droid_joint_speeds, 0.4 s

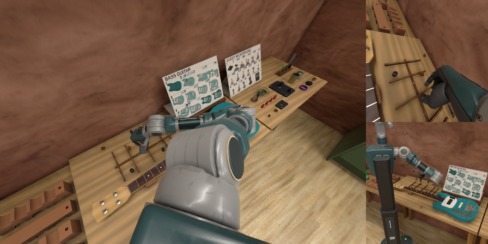R joints -37 50 13 124 33 -49 24, 362 -334 138, 1 0 -100, 100 -1 1, 11, tips 15 28 124, 15 65 126, 7 44 74, -10 40 66, -21 40 59. Torso joints 857. Base. Head -74 53. Camera 73 -75 770, 16 -58 -80, -96 -27 0

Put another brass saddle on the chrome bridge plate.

[0.00, 0.00, 0.00, -0.01, 0.01, 0.01, -0.01, 0.88, 0.000, 0.000, 0.000, 0.000, 0.000, 0.000, 0.000, 0.000, 0.000, 0.000, 0.000, 0.000, 0.000, 0.000, 0.000, 0.000, 0.018, 0.117, 0.257, 0.00, 0.00]
